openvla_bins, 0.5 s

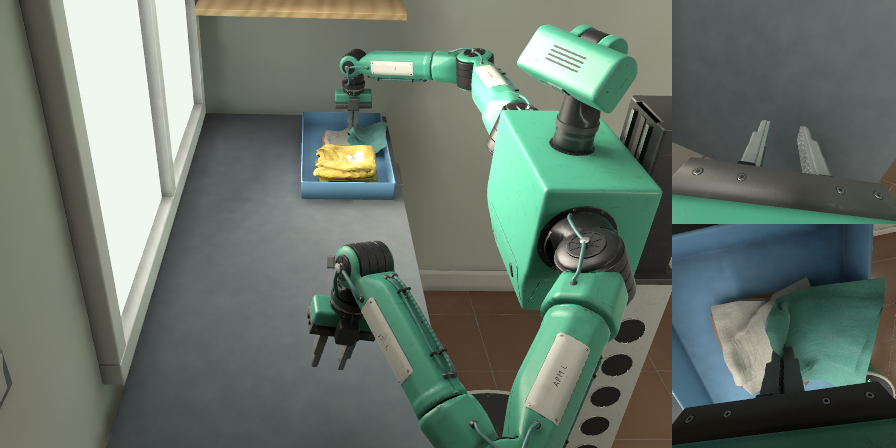R 52 -302 2146, -1 84 55, 100 -1 2, 3. L -13 232 1173, -27 81 52, 96 16 25, 35. Base. Camera 1782, 3 -83 -55

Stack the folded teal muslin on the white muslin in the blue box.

91 133 135 130 146 103 0 128 128 128 128 128 128 81 128 128 128
